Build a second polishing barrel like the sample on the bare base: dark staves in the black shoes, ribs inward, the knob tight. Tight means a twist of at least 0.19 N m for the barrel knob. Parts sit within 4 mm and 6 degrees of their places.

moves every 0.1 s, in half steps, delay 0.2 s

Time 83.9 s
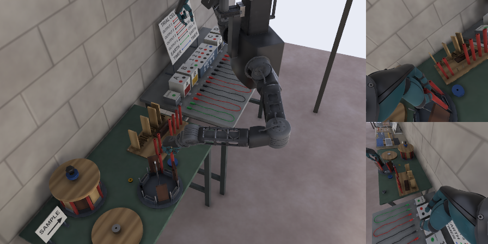C545 R494734684545588483413539471013t515527625i515566626m506543574r490540566e538733760 L470806502495600501589505454006t517460622i522439624m504440623r490460566e581752479

L500558500
L500550502
L500536502498500502500
L500518500
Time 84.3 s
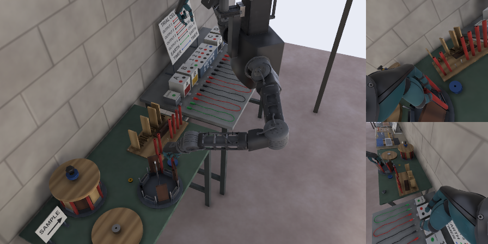C545 R494734684545588483413539471013t515527625i515566626m506543574r490540566e538733760 L470816502495600501589505454006t517460622i522439624m504440623r490460566e580755480

hold
hold
hold
Lt500494498i500504499m500503499
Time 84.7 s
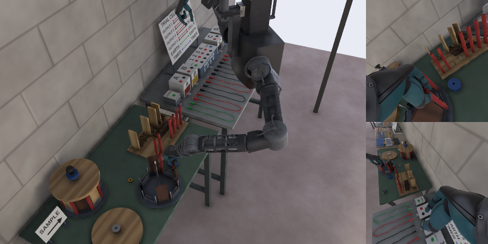C545 R494734684545588483413539471013t515527625i515566626m506543574r490540566e538733760 L470821502494600501589506454006t517460622i522439624m504440623r490460566e580756480

L500496500t500498499i500501499m500501499
L500476500t500501500i500499500m500499500
L498452502t500503500i500497500m500497500
L497444523500498500500
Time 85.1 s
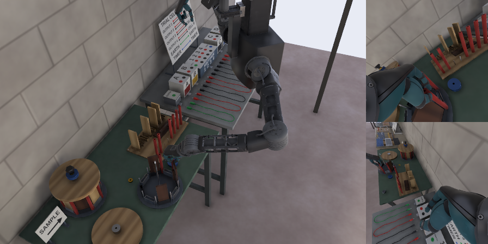C545 R494734684545588483413539471013t515527625i515566626m506543574r490540566e538733760 L470821502494600501589505454007t516461622i523439623m504439623r490460566e580756480

L495452549502496498500m500498500
L492472584502492498500t500502500i500501500e478498501
L488486609500490498500t499506501i500499501m501499501e464508503
L488494625499488496500t499507502i501498501m502498502e454516505
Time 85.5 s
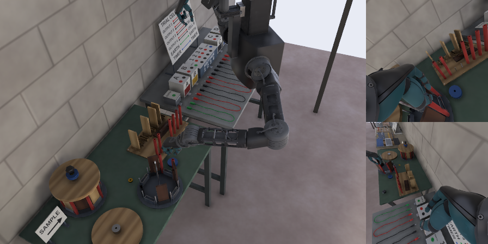C545 R494734684545588483413539471013t515527625i515566626m506543574r490540566e538733760 L469811509495600501590505456012t516464622i523436624m504436623r490460566e580754480

L488498629499484496500t499507502i501497501m502497502
L486496629499482496500
L486498629499482496500t500503501i500498501
L486498629499484496500
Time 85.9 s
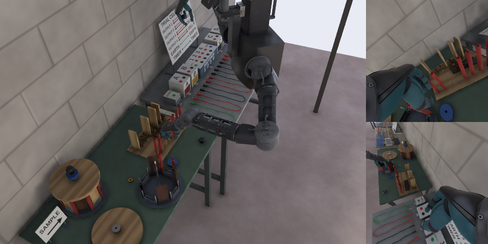C545 R494734684545588483413539471013t515527625i515566626m506543574r490540566e538733760 L467810534497600500594503465022t515471624i524434625m506434625r490460566e571757481

L486498627500486498500
L489504619500488498500e410534545
L491514602500490498500e422532548
L494534570500494498500e449528538
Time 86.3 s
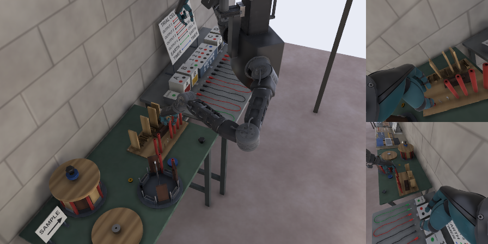C545 R494734684545588483413539471013t515527625i515566626m506543574r490540566e538733760 L464809560499600499597501475025t515473625i524433626m506433625r490460566e553765487

L497550537
L500552512
L500542502
L500522500
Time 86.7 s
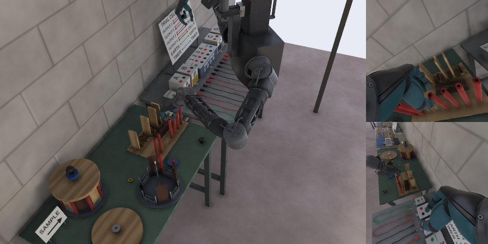C545 R494734684545588483413539471013t515527625i515566626m506543574r490540566e538733760 L463817572500600499598499479025t515473625i524433626m506433625r490460566e542771495

hold
hold
L500500498
hold
hold
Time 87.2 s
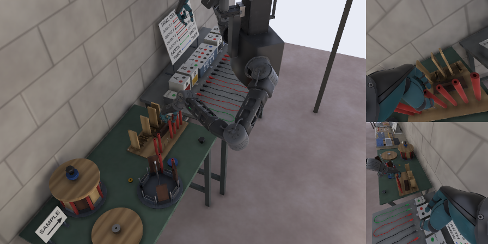C545 R494734684545588483413539471013t515527625i515566626m506543574r490540566e538733760 L463821572500600499598500479025t515473625i524433626m506433625r490460566e543773495

Lt500495500i498502500m499502500
Lt501490498i499505499m499505498
Lt501490498
Lt501490497i500505499m499505498
Lt501491498i499505499m499505498
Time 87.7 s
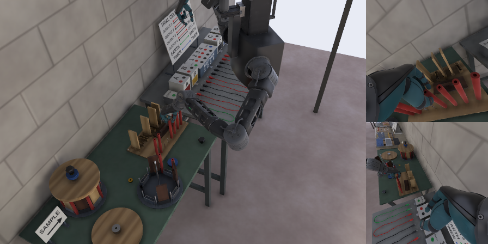C545 R494734684545588483413539471013t515527625i515566626m506543574r490540566e538733760 L463821572500600499598500479019t515469624i522435625m505435625r490460566e543773495

Lt501491498i499505499
Lt501490497m500504498
Lt500490496m500504498
Li500505498
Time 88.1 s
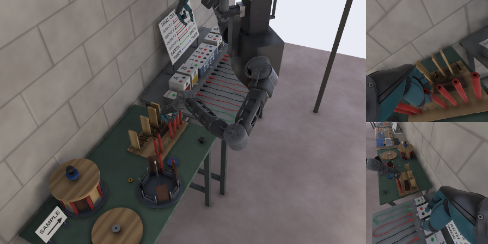C545 R494734684545588483413539471013t515527625i515566626m506543574r490540566e538733760 L463821572500600499598500479007t517461623i522439625m504440623r490460566e543773495

hold
Lt500492497m501504498
hold
L500496500
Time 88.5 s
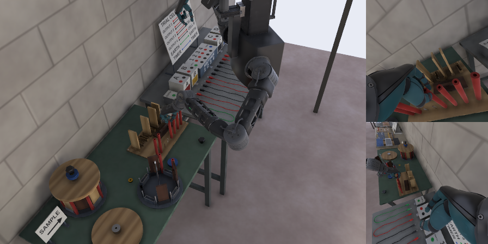C545 R494734684545588483413539471013t515527625i515566626m506543574r490540566e538733760 L463821572500600499598500479005t516460622i523438625m503440622r490460566e543773495

L500474500
L498448500500498500500
L493428497
L486422490500494500500
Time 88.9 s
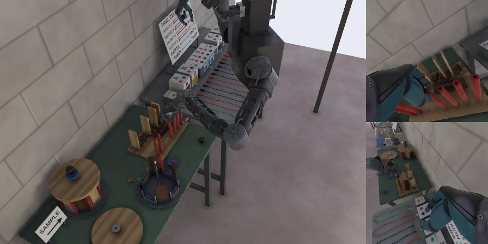C545 R494734684545588483413539471013t515527625i515566626m506543574r490540566e538733760 L463819572500600499598500479006t516460622i523438624m504440622r490460566e542773495

L461434471500484500500e480470501
L435452453500470500500e473474508
L416466433500456500500
L410474420500444500500
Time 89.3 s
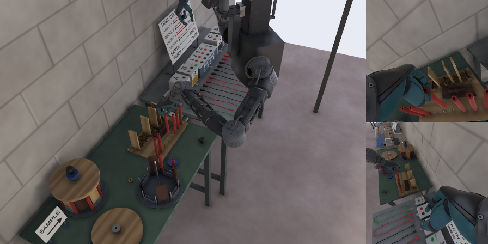C545 R494734684545588483413539471013t515527625i515566626m506543574r490540566e538733760 L457804568500600499599500487006t516460622i523438624m504440622r490460566e539767495

L418478407500434500500
L429478399500430500500
L444478395498430500500
L454480390498430500500e479480511
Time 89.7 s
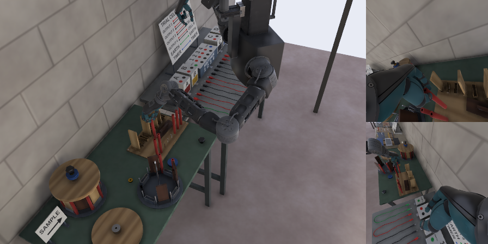C545 R494734684545588483413539471013t515527625i515566626m506543574r490540566e538733760 L440798552501600500596499527006t516460622i523438624m504440622r490460566e533765499

L467478384498430502500
L480480378498432500500
L495484380498440500500
L504492386498450500500
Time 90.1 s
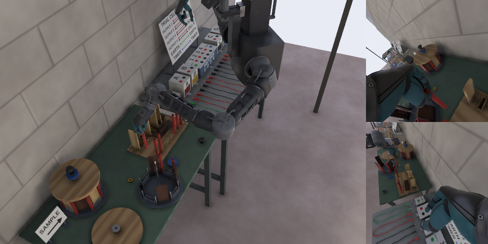C545 R494734684545588483413539471013t515527625i515566626m506543574r490540566e538733760 L432794529500600500572500570006t516460622i523438624m504440622r490460566e528761501

L507510412498466500500
L506526443500480500500e513502490
L502532475
L501524492
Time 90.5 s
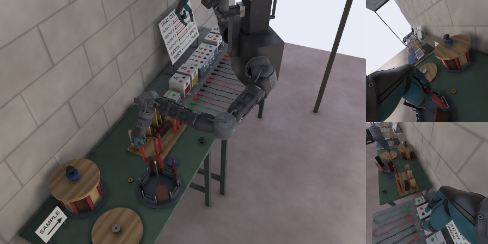C545 R494734684545588483413539471013t515527625i515566626m506543574r490540566e538733760 L433792509500600500548500588006t516460622i523438624m504440622r490460566e529760500

L500516500498500500500
hold
hold
hold
